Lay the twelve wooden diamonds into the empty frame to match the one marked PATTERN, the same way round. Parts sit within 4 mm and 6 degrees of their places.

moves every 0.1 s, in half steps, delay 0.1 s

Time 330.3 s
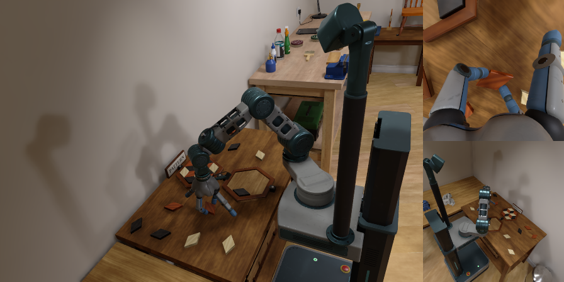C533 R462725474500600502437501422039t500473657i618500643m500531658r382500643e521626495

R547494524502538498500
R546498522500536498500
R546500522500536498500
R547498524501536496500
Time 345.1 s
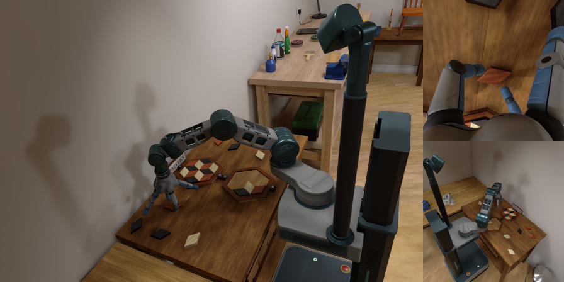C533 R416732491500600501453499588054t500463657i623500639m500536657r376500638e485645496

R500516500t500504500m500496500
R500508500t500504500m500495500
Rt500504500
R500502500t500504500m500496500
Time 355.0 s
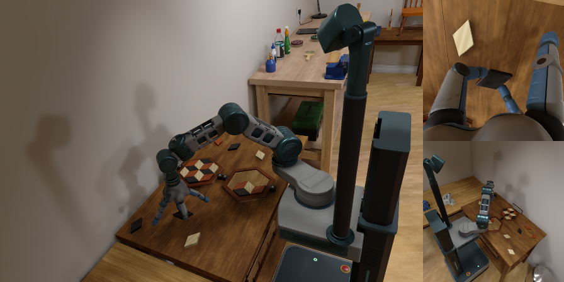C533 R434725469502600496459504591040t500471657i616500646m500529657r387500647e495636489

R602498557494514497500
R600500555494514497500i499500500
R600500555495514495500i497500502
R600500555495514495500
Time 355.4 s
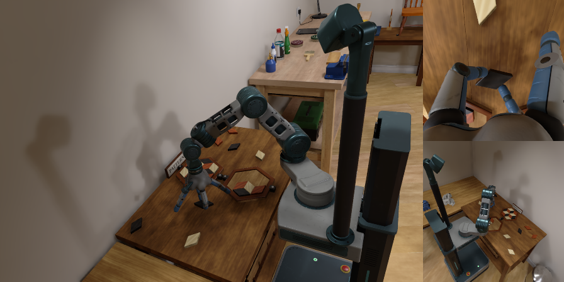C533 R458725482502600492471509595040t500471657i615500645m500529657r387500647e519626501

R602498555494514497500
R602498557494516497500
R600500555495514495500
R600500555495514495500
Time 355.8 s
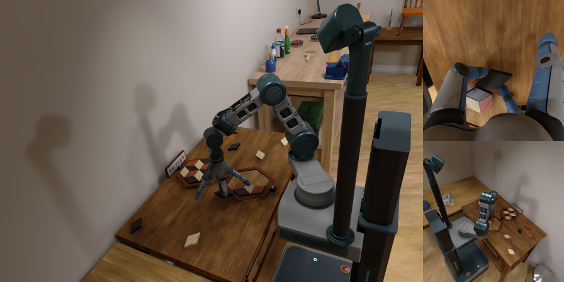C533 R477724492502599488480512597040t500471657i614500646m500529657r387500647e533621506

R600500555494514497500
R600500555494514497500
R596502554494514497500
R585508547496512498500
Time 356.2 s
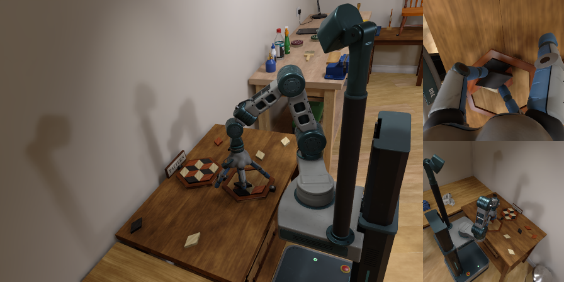C533 R501725504501598483492517598040t500471657i614500646m500529657r387500647e557616510

R568512537496510498500
R545514526
R526512515498504498500
R513506508
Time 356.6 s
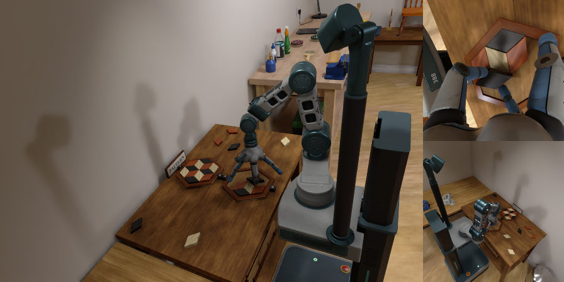C533 R512727510501598481497519598040t500471657i614500646m500529657r387500647e564616511

hold
R500500500
hold
hold
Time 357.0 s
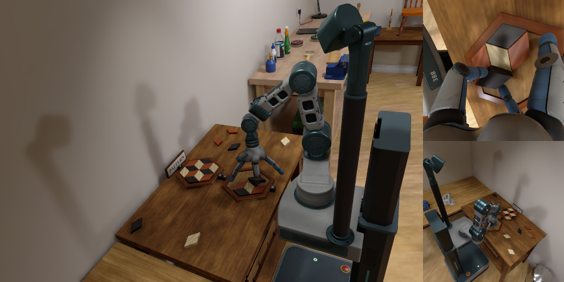C533 R513728510501598480497520598040t500471657i614500646m500529657r387500647e564616511

hold
R498500500500502500500
R496504501
R498514502e494508503
R498522500
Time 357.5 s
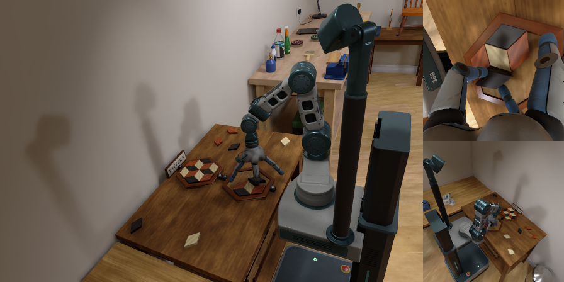C533 R512729511501598480498520598040t500471657i614500646m500529657r387500647e563616511

R499516496500500502500
R497506492
hold
R500502498
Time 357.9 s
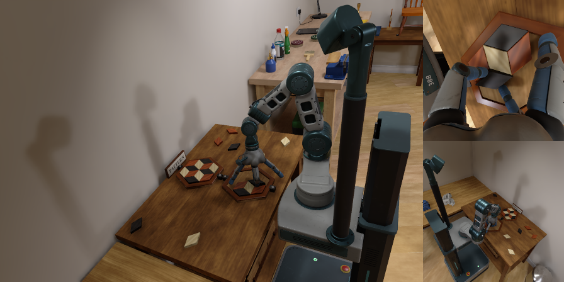C533 R512731510500598480498520598040t500471657i614500646m500529657r387500647e562617511

hold
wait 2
Rt500501500m500498500
R500500498t500501500m500501500
R501500496t500498500m500502500
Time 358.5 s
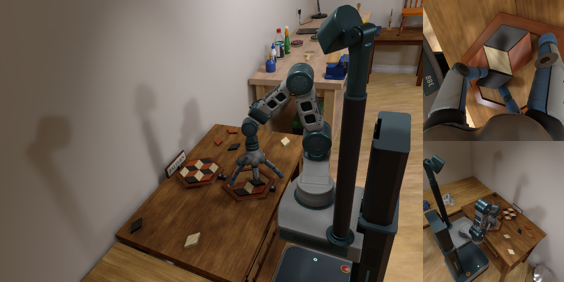C533 R512731510500598480498520598040t500471657i614500646m500530657r387500647e562617511

R501498496t500495500m500504500
R500492498t500488500i503500498m500510500r497500498
R500484500t500491500i506500495r493500495
R505476509500498500500i508500494r492500494
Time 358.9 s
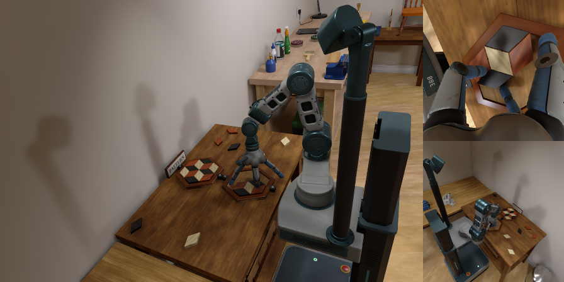C533 R512730509500598480498520598055t500463657i615500646m500536658r385500646e563617511

R513470522502494500500i507500494r493500494
R527474542504490501500i505500496
R536484563504484499500r497500497
R546494580506480499500i501500499
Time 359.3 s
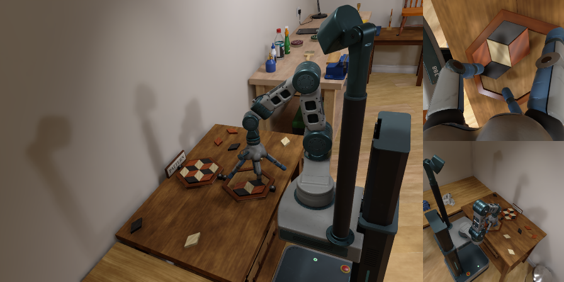C533 R515725514501598482494518598062t500460657i623500639m500541658r378500640e568616510

R553498591506476501500i501500499
R559500594508474501500
R559500594508476501500
R555500594508476501500
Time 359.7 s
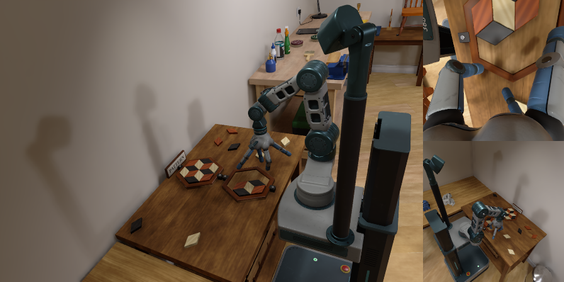C533 R528724535503599487475514596062t500460657i624500638m500541658r376500639e574616511

R556500596508476501500
R556500596508476501500
R556500596508474501500e515510526
R556500596510474501500
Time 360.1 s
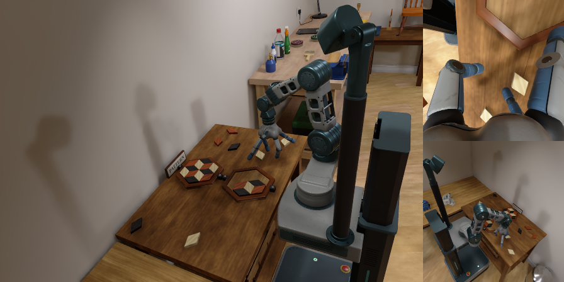C533 R539724552503600491460510591062t500460657i624500638m500541658r376500639e576617515

R559500594510476503500
R556504596508476503500
R554508596508476503500
R548512583508480503500
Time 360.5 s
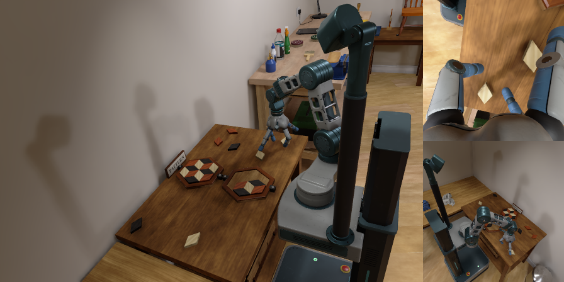C533 R553724575502600497441504581062t500460657i624500638m500541658r376500639e579621524

R538516565506484503500
R525516543504488502500
R515512526
R506506513502498500500
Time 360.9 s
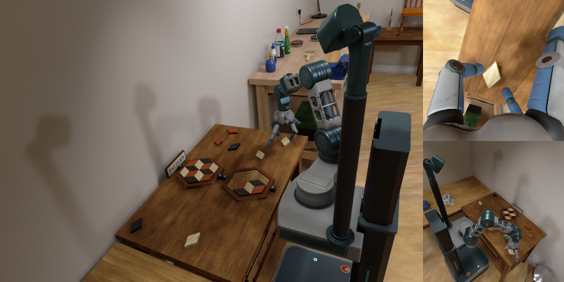C533 R560727587500600499433500574062t500460657i624500638m500541658r376500639e580623530

hold
hold
hold
hold
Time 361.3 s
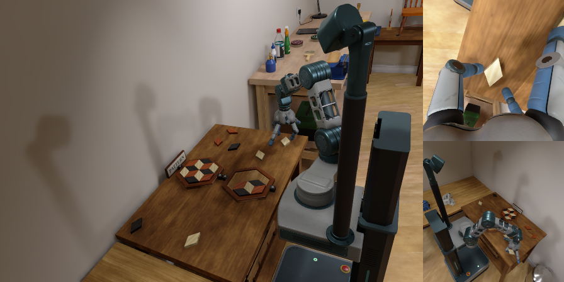C533 R561728588500600500432500573062t500460657i624500638m500541658r376500639e581624531

R500516498t500505500m500494500
R498532498
R498534500t500505500m500494500
R500526500t500505500m500494500
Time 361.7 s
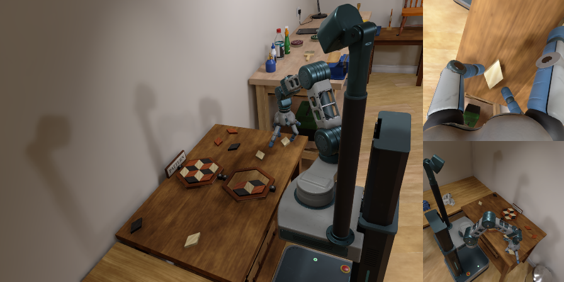C533 R561731588500600500432500573055t500463657i624500638m500537658r376500639e580625532

R500516500t500505500m500494500
R500508500t500505500m500494500
Rt500505500m500494500
Rt500505500m500494500
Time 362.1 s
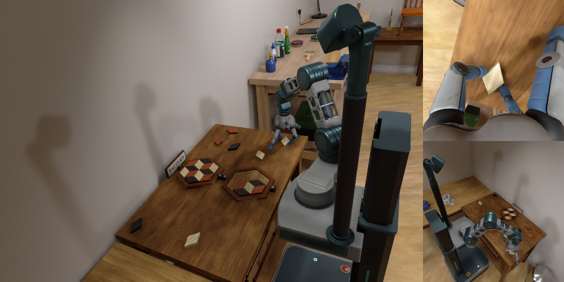C533 R561735588500600500432500573042t500469657i624500638m500531658r376500639e579626534

R500500500t500501500m500497499
Rt500502499i498500502m500495498r502500502
Ri496500503m500495497r503500503
R500496500i496500504r504500504
R498490498i496500504
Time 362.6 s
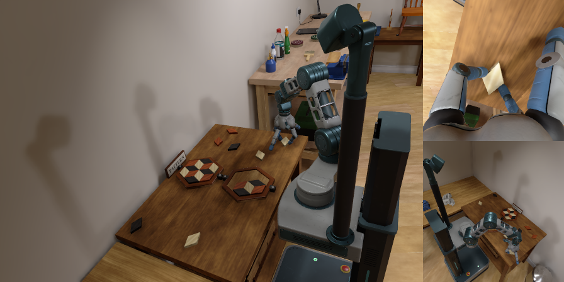C533 R561735588500600500432500573039t500470658i621500641m500529658r379500641e579626534

R495478489i494500505r503500502
R489468476500496500500i497500502m500496499
R476464453500494500500
R464466431500492500500i499500501r505500504e507476442
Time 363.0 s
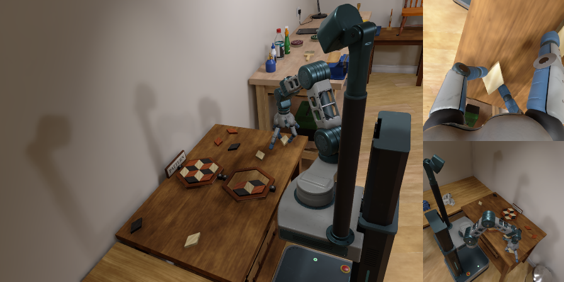C533 R559730585500600500431499572039t500470658i616500645m500529657r382500643e580624531

R456472416500488500500i497500502e508478438
R454480403500488500500
R448488401498488500500i499500501
R446492398498486500500i499500501
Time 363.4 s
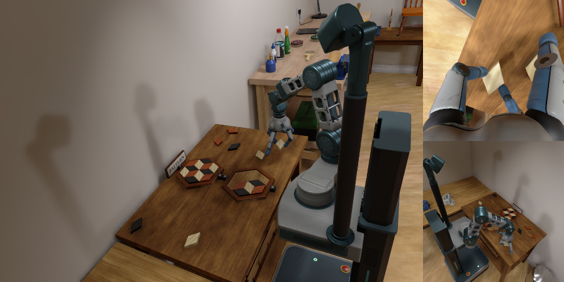C533 R548725564500600501425499566040t500470658i614500646m500529658r386500647e581617514

R448496399498486500500
R448500399498486500500i501500499
R446500398498486500500
R446500398498488502500
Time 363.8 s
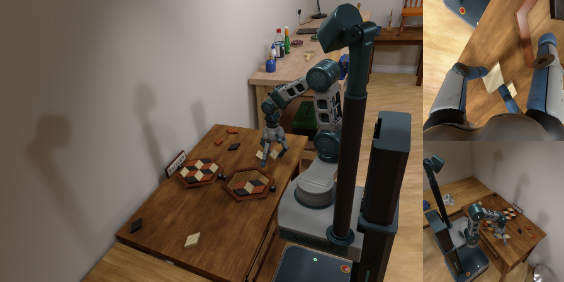C533 R538724545500600501419499559040t500470658i614500646m500529658r387500647e581615508

R448504399498488502500i499500501
R450510403498486500500e485502490
R454512416498488500500
R465514429498492500500i502500499
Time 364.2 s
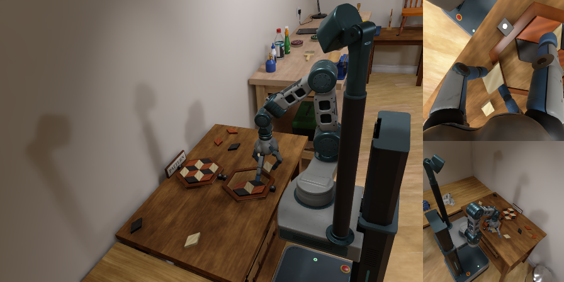C533 R527726524500600501414499551040t500470658i614500646m500529658r387500647e580615504

R475516455498494502500i503500497
R485512474498496502500
R494506487
R499502496
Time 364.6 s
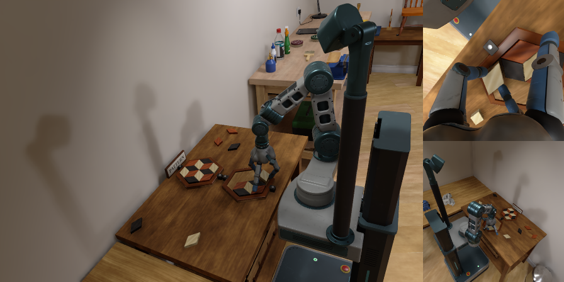C533 R522728515500600501412499548040t500470658i617500645m500529658r387500647e576615504

hold
hold
hold
hold
hold
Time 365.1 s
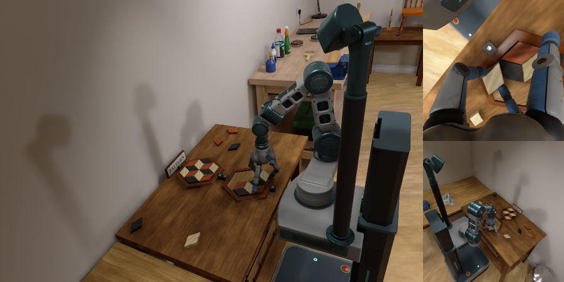C533 R522728515499600500412499548040t500470658i617500644m500529658r387500647e575615504

R496500499498500498500
R494502501497500496500
R496508501496500498500
R498514500
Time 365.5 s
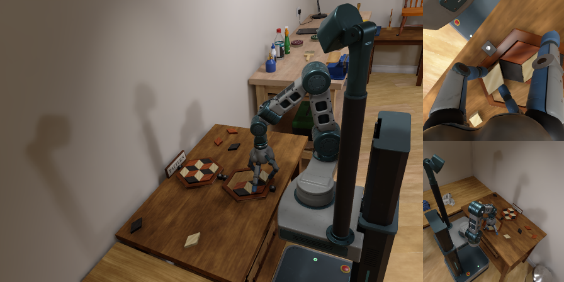C533 R521729515501600499412502548040t500470658i617500644m500529658r387500647e573616505

R498512498
R496506498
R496506499499500496500
R498508500495500491500
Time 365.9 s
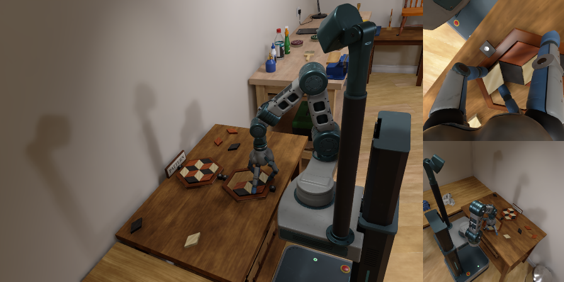C533 R521731515502600498412503548040t500470658i617500644m500529658r387500647e570616506

R498506502
R498502502498500498500
hold
hold
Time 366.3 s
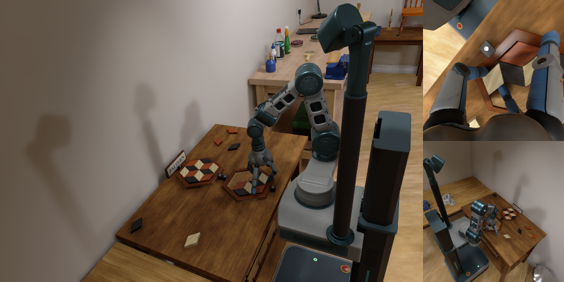C533 R520732515505600496412507548040t500470658i617500644m500529658r387500647e568617507

R502500498m500498499
Rt500501500m500499500
Rt500499500m500501500
R500498500t500496500m500503500
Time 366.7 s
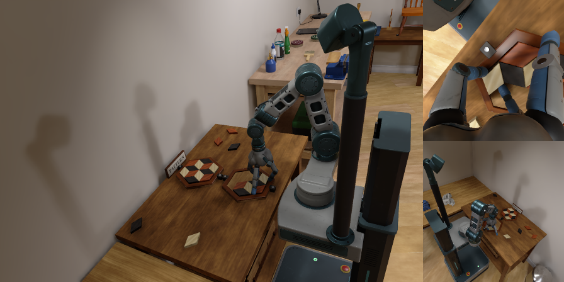C533 R521732515505600496412507548040t500470658i617500644m500529658r387500647e568617507

R500492500t500494500m500505500
R500484498t500490500i503500497m500511500r495500496
R493476491500498498500i505500496r492500494
R480470481i506500495r491500493
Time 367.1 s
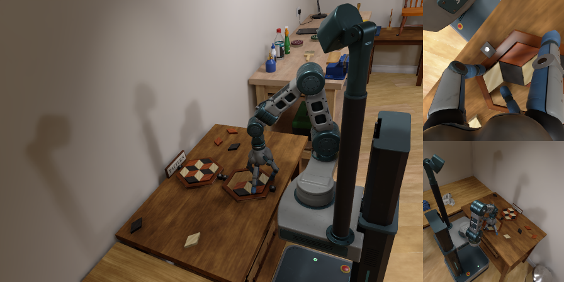C533 R521730514505600496412507548055t500462658i618500643m500536658r385500645e569616507

R460474465500496500500
R444480449502494502500i503500497r496500496
R430490435502494502500
R421496425500494502500
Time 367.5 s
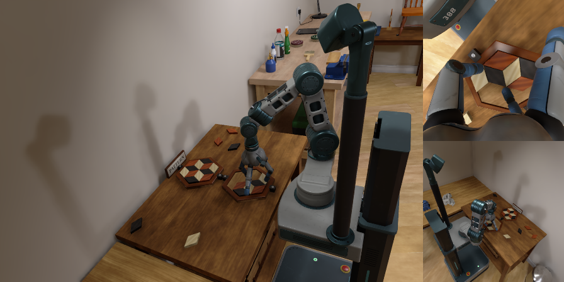C533 R509724504505600497411506545063t500459658i623500639m500541658r377500639e564616506

R417500423500492502500e425516485
R415500423502492502500e426520479
R417500423502492502500
R417502423500492502500
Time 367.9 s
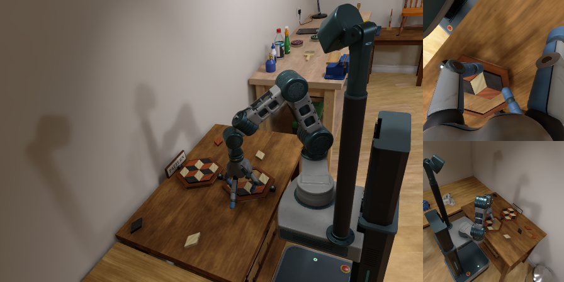C533 R493724490504600499409505540063t500459658i624500638m500541658r376500639e551619503

R417502423499492504500
R417500423499492504500
R417500423499492504500
R415502423499492504500
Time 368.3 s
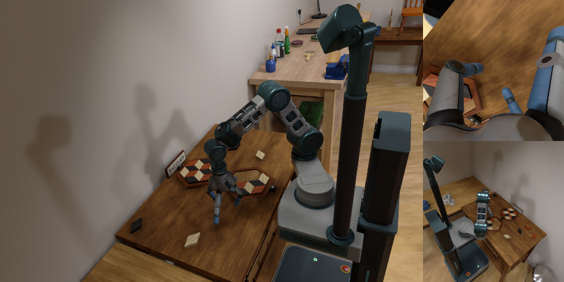C533 R473724471503600499406503534063t500459658i624500638m500541658r376500639e530625495

R417500423501492504500e427538455
R417500423501492504500e427538453
R419504423499492504500e427536455
R419510425499492504500
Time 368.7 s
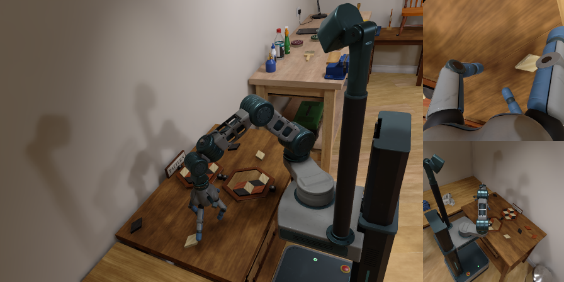C533 R455725455502600500404502529063t500459658i624500638m500541658r376500639e513633486

R430514435
R444514449499496504500
R462514467499496504500
R476512481
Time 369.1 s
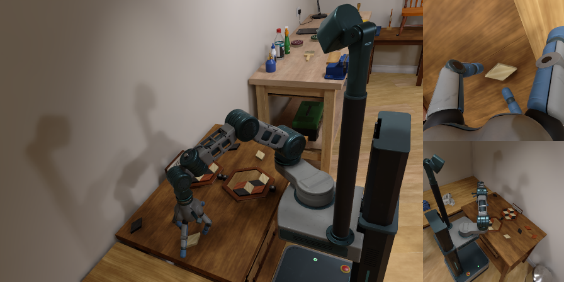C533 R443727444501600500403501526063t500459658i624500638m500541658r376500639e502638479

R489506491
hold
hold
hold
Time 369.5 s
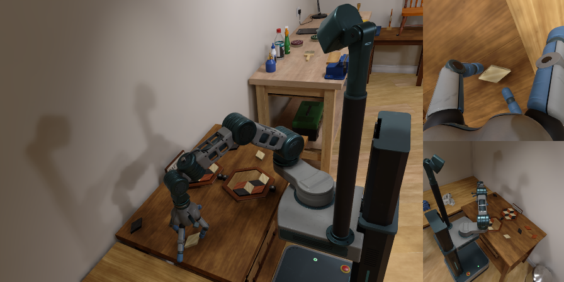C533 R441729442500600500403500525063t500459658i624500638m500541658r376500639e500640477

hold
R498514500t500506500m500494500
R496526499
R498530500t500506500m500494500
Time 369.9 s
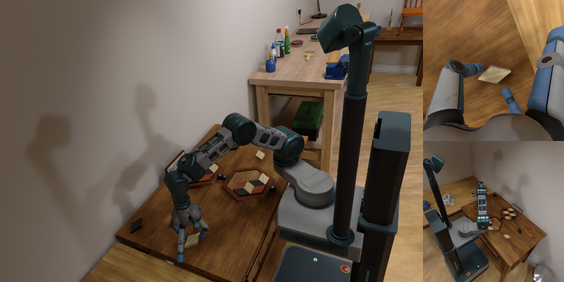C533 R440731442500600500403500525058t500462658i624500638m500539658r376500639e499640477

R500524500t500506500m500494500
R500516500t500506500m500494500
R500510500t500506500m500494500
Rt500506500m500494500
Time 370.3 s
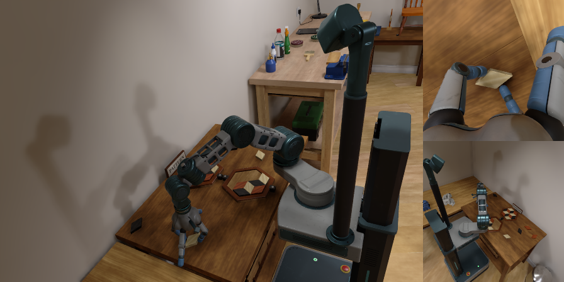C533 R440735442500600500403500525042t500470658i624500638m500531658r376500639e498643476

Rt500503500m500497500
Rt500503499i499500501m500495498r501500501
Ri497500503r503500502
Ri496500504r504500503
R500496500r504500504
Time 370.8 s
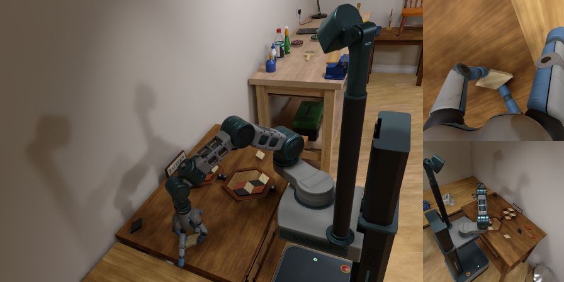C533 R440735442500600500403500525039t500472658i621500641m500530658r379500641e498643476

R500488502i497500502r506500505
R505476509500496500500
R512468520500494500500i498500502
R523464539500488500500i495500504r503500502
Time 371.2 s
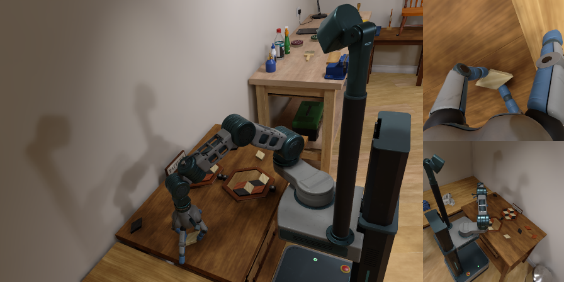C533 R441731444500600500403500523039t500472658i618500643m500530658r384500645e500640477

R535466559500482500500e545476540
R543472574500476498500i498500502
R550478583500474498500
R550488585500474498500
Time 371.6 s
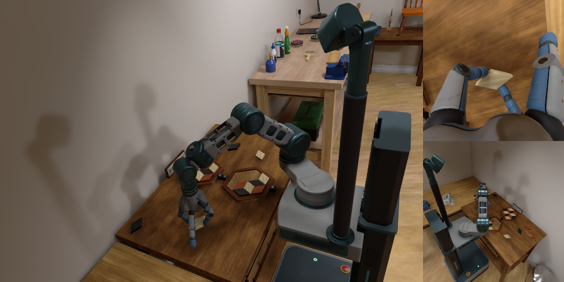C533 R449726456500600500400500509039t500472658i615500646m500530658r386500646e508636484

R552494585502474500500t500503498i502500498
R552498587502472500500
R552500587500472498500
R552500585500474498500
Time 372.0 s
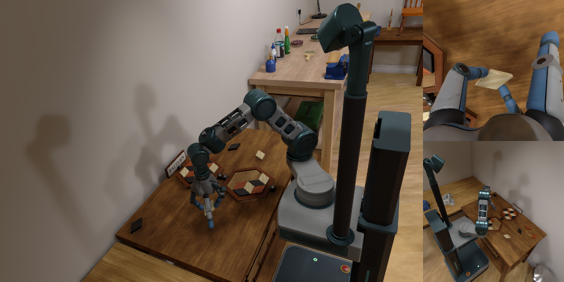C533 R460724475499600500401499488039t500472657i617500645m500530658r386500647e521629494

R550500585500474498500
R552498585502474498500
R552500587502474498500e553492529
R552504587500472500500e553494529
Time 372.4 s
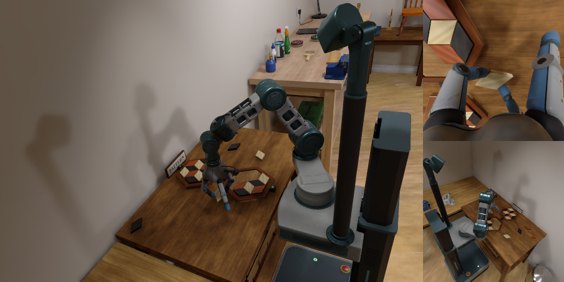C533 R471724493500600500405500469039t500472657i617500644m500530658r386500647e532624502

R550508583500474500500
R541510572500478500500
R533514559502482498500
R523514539502488498500
